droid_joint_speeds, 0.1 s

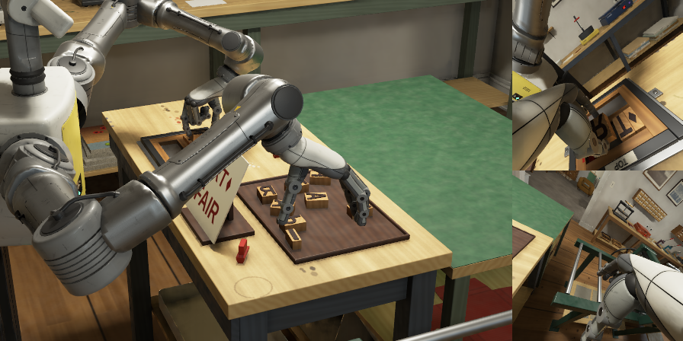R joints 61 92 -30 103 -93 82 -150, 560 -387 267, 0 0 -100, 100 0 0, 104, tips 9 -10 133, 25 112 135, 7 113 135, -11 113 131. L joints 74 95 -79 117 133 -102 -126, 384 448 65, -7 -3 -100, 95 30 -8, 29, tips 13 -19 134, 16 -79 135, 7 -48 68, -11 -46 60. Torso joints 635. Base. Camera 355 -1580 928, 8 90 -44, 100 -9 0

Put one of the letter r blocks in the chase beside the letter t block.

[0.00, 0.00, 0.00, 0.00, 0.00, 0.00, 0.00, 0.00, 0.000, 0.000, 0.000, 0.000, 0.000, 0.000, 0.000, 0.000, 0.000, 0.000, 0.000, 0.000, 0.00, 0.00, 0.00, 0.00, 0.00, 0.00, 0.00, 0.87, 0.000, 0.000, 0.000, 0.000, 0.000, 0.000, 0.000, 0.000, 0.000, 0.000, 0.000, 0.000, 0.000, 0.000, 0.000, 0.00]
